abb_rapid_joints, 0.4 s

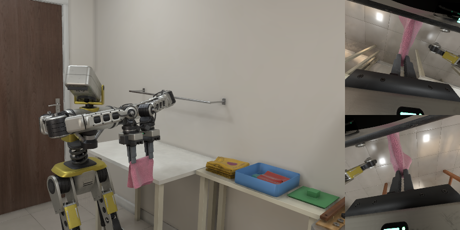R joints 98 22 -84 93 91 -96 -19, 467 -54 237, 13 0 -99, 99 0 13, 8. L joints 115 20 -105 92 106 -81 -21, 466 47 239, 14 0 -99, -99 0 -14, 10. Torso joints 398. Base. Camera 1465 -878 649, -67 72 -16, 73 69 4
T_ROB_R: MoveAbsJ [98.4,22.3,-83.7,92.5,91.2,-96.4,-19.4], vmax, fine, tool0;
T_ROB_R: g_MoveTo 8.2;
T_ROB_L: MoveAbsJ [115.4,19.9,-105.4,92.1,106.1,-80.6,-21.2], vmax, fine, tool0;
T_ROB_L: g_MoveTo 10.0;
Set_torso [398.5];
Set_base [0.0,0.0,0.0];

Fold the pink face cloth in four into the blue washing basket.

T_ROB_R: MoveAbsJ [98.5,22.0,-83.8,92.1,91.1,-96.6,-19.4], vmax, fine, tool0;
T_ROB_R: g_MoveTo 6.3;
T_ROB_L: MoveAbsJ [115.4,20.3,-105.5,92.3,106.0,-80.7,-21.4], vmax, fine, tool0;
T_ROB_L: g_MoveTo 6.8;
Set_base [0.5,0.0,-2.0];
